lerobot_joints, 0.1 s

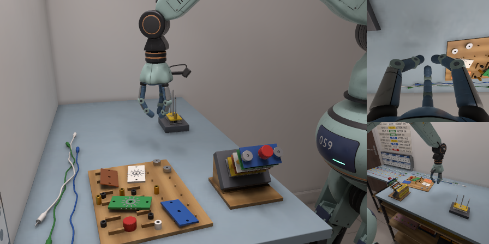R joints 24 45 83 1 48 -82, 529 -247 131, -1 -1 -100, 54 84 -1, 18, tips 0 -17 147, 15 8 147, -15 8 147. Torso joints 320. Base. Camera 708 654 405, -26 -91 -32, -96 28 0
{"j1.pos": 24.5, "j2.pos": 45.4, "j3.pos": 82.9, "j4.pos": 1.2, "j5.pos": 48.3, "j6.pos": -82.5, "grip.pos": 13, "thumb_x.pos": 0.0, "thumb_y.pos": -17.4, "thumb_z.pos": 146.8, "index_x.pos": 15.0, "index_y.pos": 8.1, "index_z.pos": 146.8, "middle_x.pos": -14.9, "middle_y.pos": 8.2, "middle_z.pos": 146.7, "t1.pos": 320.4, "forward.pos": 0.0, "left.pos": 0.0, "turn_left.pos": 0.0}

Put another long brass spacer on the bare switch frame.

{"j1.pos": 19.0, "j2.pos": 47.5, "j3.pos": 80.6, "j4.pos": 1.4, "j5.pos": 48.4, "j6.pos": -80.9, "grip.pos": 13, "thumb_x.pos": 0.0, "thumb_y.pos": -16.7, "thumb_z.pos": 146.8, "index_x.pos": 14.6, "index_y.pos": 7.4, "index_z.pos": 146.8, "middle_x.pos": -15.1, "middle_y.pos": 7.9, "middle_z.pos": 146.9, "t1.pos": 320.3, "forward.pos": -0.2, "left.pos": 0.0, "turn_left.pos": 0.0}
